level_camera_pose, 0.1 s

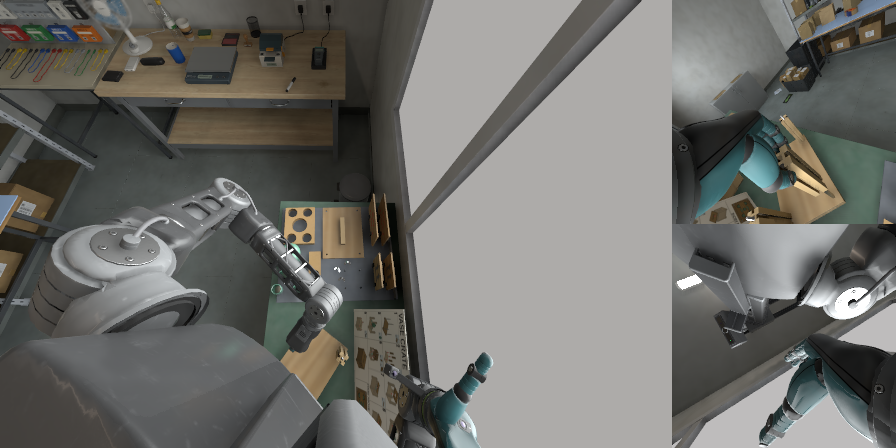R 181 307 -102, 33 -72 62, -31 -70 -65, 96, tips 15 -12 123, 21 106 124, 4 106 125, -13 107 122. L -107 777 -60, -2 100 -2, 59 2 80, 25, tips 15 -27 124, 23 -67 125, 6 -67 125, -10 -43 56. Base. Head 45 69. Camera 1083, 0 93 36, 100 0 0
R545577224533428562469430435096t500500500i500500500m500500500r500500500 L473694235498600498559502580025t500500500i500500500m500500500r500500500 B500500500 E500500

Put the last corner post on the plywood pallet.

L473707235498600498559502580010t502478493i499511497m500509497r500501500
